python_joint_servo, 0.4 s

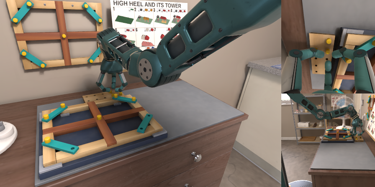R joints 15 41 63 -23 -71 -144, 621 -183 54, 0 0 -100, -65 76 0, 24, tips 0 -20 136, 17 10 136, -18 10 136. Torso joints 738. Base. Camera 102 296 386, 55 -71 -44, -78 -62 3
arm.servo_j([0.254, 0.712, 1.099, -0.401, -1.237, -2.512])
arm.gripper.move(0.024)
arm.move_thumb(0.000, -0.020, 0.136)
arm.move_index(0.017, 0.010, 0.136)
arm.move_middle(-0.018, 0.010, 0.136)
torso.move(0.738)
base.move(0.000, 0.000, 0.000)

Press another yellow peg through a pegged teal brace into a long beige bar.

arm.servo_j([0.253, 0.710, 1.082, -0.406, -1.215, -2.502])
arm.move_middle(-0.017, 0.010, 0.136)
